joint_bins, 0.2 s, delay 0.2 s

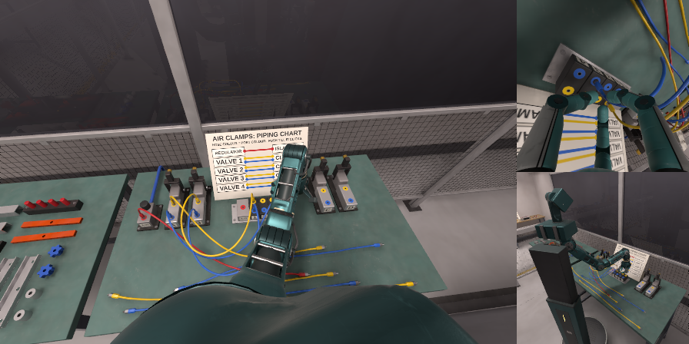R joints 51 35 77 -13 -104 -124, 398 -339 124, 15 40 -90, 31 85 43, 17, tips 0 -17 151, 14 8 151, -15 9 151. Torso joints 770. Base. Head -34 51. Camera 93 -42 809, 52 -35 -78, -56 -83 0

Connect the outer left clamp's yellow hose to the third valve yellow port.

134 134 143 127 121 118 43 128 127 128 129 128 128 128 128 128 128 128 128 128 128 128
